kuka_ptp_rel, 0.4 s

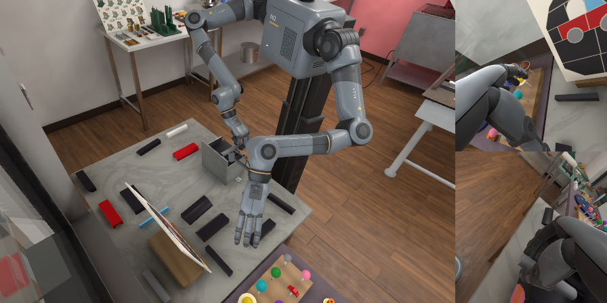R joints 71 33 -106 112 65 -25 -7, 334 100 96, 1 0 -100, -28 96 0, 19, tips 17 29 123, 25 64 125, 6 64 125, -14 43 56. L joints 2 46 -10 101 9 -79 68, 536 480 176, 0 5 -100, -64 -77 -4, 96, tips 17 29 114, 31 -121 114, 6 -123 115, -20 -122 111. Torso joints 855. Base. Camera 814 800 854, -38 -62 -69, -88 47 6

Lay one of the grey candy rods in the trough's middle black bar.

R: PTP_REL {A1 -0.04, A2 0.04, A3 0.01, A4 0.06, A5 -0.12, A6 -0.03, A7 0.08}
R: GRIP(28.0)
R: SET_thumb({thumb_x 0.0, thumb_y -5.3, thumb_z 0.2})
R: SET_index({index_x 0.2, index_y 5.9, index_z 0.2})
R: SET_middle({middle_x 0.0, middle_y 5.7, middle_z 0.2})
R: SET_ring({ring_x -0.1, ring_y -0.6, ring_z 5.7})
L: PTP_REL {A1 -0.06, A2 0.01, A3 0.03, A4 0.09, A5 -0.01, A6 -0.02, A7 0.01}
